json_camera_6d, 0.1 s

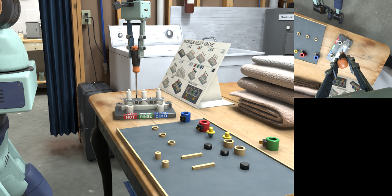R -41 -173 1106, 0 96 26, -80 -15 58, 32. Camera 1112, 0 -97 -25
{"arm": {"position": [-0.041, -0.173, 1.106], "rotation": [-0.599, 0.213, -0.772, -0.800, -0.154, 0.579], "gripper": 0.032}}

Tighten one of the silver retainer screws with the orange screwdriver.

{"arm": {"position": [-0.039, -0.168, 1.107], "rotation": [-0.870, 0.124, -0.477, -0.493, -0.221, 0.842], "gripper": 0.000}}
